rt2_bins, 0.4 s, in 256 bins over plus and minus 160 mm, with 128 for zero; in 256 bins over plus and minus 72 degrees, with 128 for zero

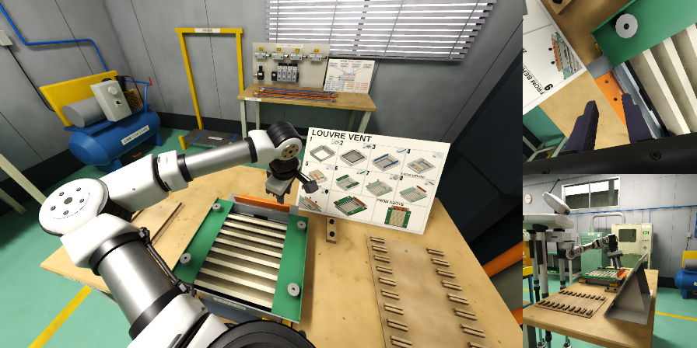R 659 -69 139, 24 -10 -97, -80 54 -25, 30. Base. Head 0 39. Camera 256 0 549, 78 0 -63, 0 -100 0

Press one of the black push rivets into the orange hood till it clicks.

0 124 66 122 136 137 72 185 128 128 128 128 128
